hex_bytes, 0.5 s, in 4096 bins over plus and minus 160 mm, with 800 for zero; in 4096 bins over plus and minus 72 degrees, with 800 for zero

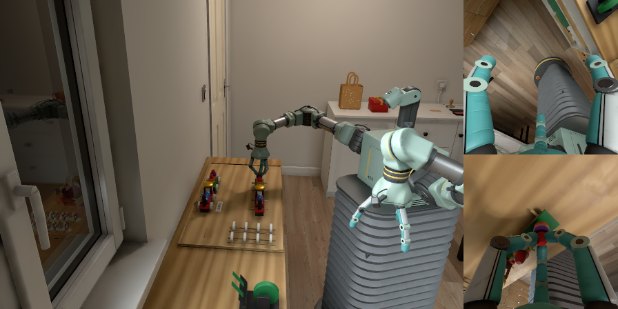R 139 824 1712, -1 100 0, 98 1 18, 12, tips 0 -13 144, 14 8 144, -11 9 143. L 408 566 834, 0 100 1, -96 0 29, 142, tips 0 82 147, 71 -41 147, -71 -41 147. Base. Camera 1697, 0 39 92, 100 0 0

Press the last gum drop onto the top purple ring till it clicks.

8127F36F9800800800FFF8008008008008008008008008007F881C800800800800000800800800800800800800800800800800800
